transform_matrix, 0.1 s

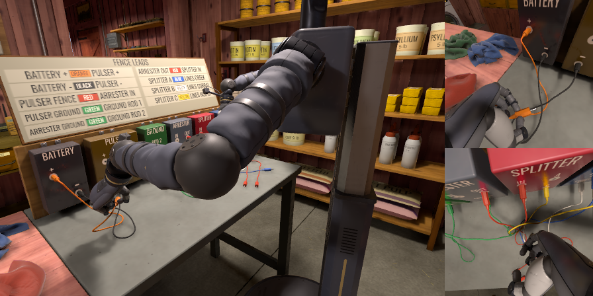R 407 -189 194, -27 83 -48, 29 -41 -87, 16, tips 17 25 106, 17 69 108, 7 43 74, -10 41 66, -22 39 59. L 535 332 86, 6 -46 -89, -85 -49 20, 2, tips 18 -34 106, 19 -57 108, 7 -45 63, -11 -42 56, -22 -41 51. Base. Camera 14 823 471, 34 -89 -31, -94 -35 -2
right matrix: 0.919 0.288 -0.270 0.407 0.373 -0.410 0.832 -0.189 0.129 -0.865 -0.484 0.194; gripper: 0.016; thumb: 0.017 0.025 0.106; index: 0.017 0.069 0.108; middle: 0.007 0.043 0.074; ring: -0.010 0.041 0.066; little: -0.022 0.039 0.059
left matrix: 0.526 -0.848 0.060 0.535 -0.740 -0.492 -0.458 0.332 0.418 0.196 -0.887 0.086; gripper: 0.002; thumb: 0.018 -0.034 0.106; index: 0.019 -0.057 0.108; middle: 0.007 -0.045 0.063; ring: -0.011 -0.042 0.056; little: -0.022 -0.041 0.051
base: 0.000 0.000 0.000

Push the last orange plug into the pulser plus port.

right matrix: 0.919 0.288 -0.270 0.408 0.373 -0.409 0.833 -0.189 0.129 -0.866 -0.484 0.194; gripper: 0.017; index: 0.017 0.070 0.108; little: -0.021 0.039 0.059
left matrix: 0.672 -0.735 0.086 0.562 -0.616 -0.620 -0.486 0.293 0.411 0.274 -0.870 0.107; gripper: 0.000; thumb: 0.020 -0.054 0.094; index: 0.023 -0.038 0.095; ring: -0.011 -0.043 0.056; little: -0.021 -0.041 0.051
